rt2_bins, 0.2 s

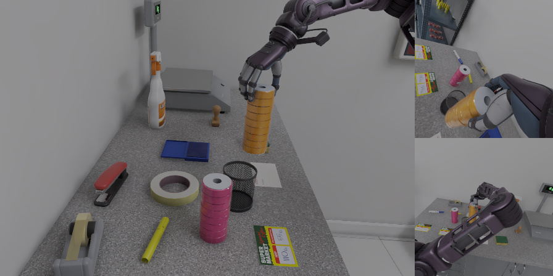R 485 -250 271, 0 1 -100, 82 57 1, 57, tips 13 5 105, 18 75 106, 4 75 105, -10 70 102, -23 71 92. Camera 594 453 499, 1 -90 -44, -100 -4 5

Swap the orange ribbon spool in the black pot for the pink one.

0 110 100 118 128 128 128 123 128 128 128 128 128 128 128 128 128 128 128 128 128 128 128
